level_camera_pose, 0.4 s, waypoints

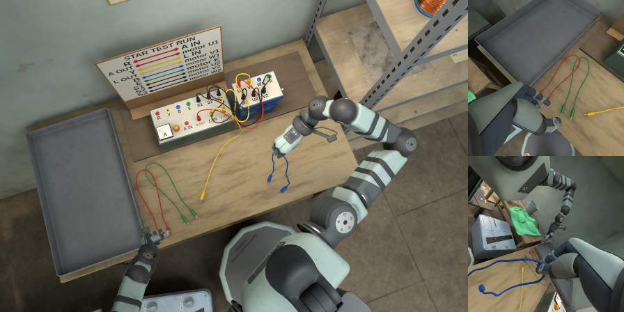R 140 1111 275, -22 96 -17, -73 -27 -63, 0, tips 12 36 105, 15 42 105, 6 38 53, -8 36 47. L -239 1256 48, 56 65 51, 76 -65 0, 17, tips 13 -19 104, 13 -60 105, 5 -37 62, -8 -34 56. Base. Camera 2268, 0 97 24, 100 0 0
R535778319478596483427473437000t500500500i500500500m500500500r500500500 L440814262556565551576435500017t500500500i500500500m500500500r500500500 B500500500

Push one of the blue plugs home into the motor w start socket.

R535783318480597483428474436000t503517493i502484493r500499501
